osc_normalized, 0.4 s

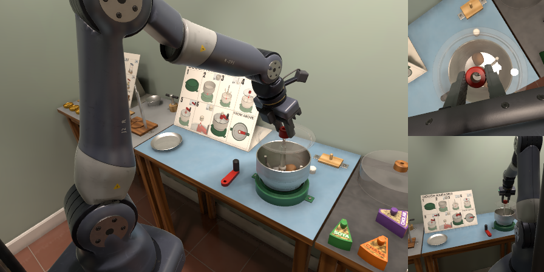R 451 -318 997, 32 -25 -91, -63 -78 0, 31. Base. Camera -202 -328 1390, 79 30 -53, 29 -95 -11

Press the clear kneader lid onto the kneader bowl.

[0.009, 0.011, -0.034, -0.006, -0.002, 0.000, 1.00, 0.000, 0.000, 0.000]
